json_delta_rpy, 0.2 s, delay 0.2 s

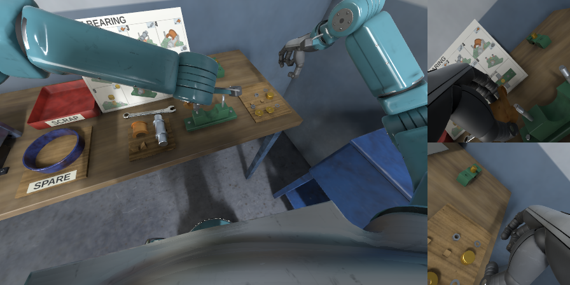R 587 -367 142, 0 0 -100, 100 3 0, 28, tips 16 17 107, 16 76 108, 6 44 74. L 516 -20 138, 24 4 -97, -96 -14 -24, 45, tips 16 -17 125, 21 -76 125, 4 -77 126. Base. Camera 157 -14 447, 52 -11 -85, -20 -98 0

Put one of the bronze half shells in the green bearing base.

{"left": {"position": {"x": 5.4, "y": -18.1, "z": -17.4}, "rotation": {"roll": 0.1, "pitch": -0.5, "yaw": 0.2}, "grip": 0.31}}
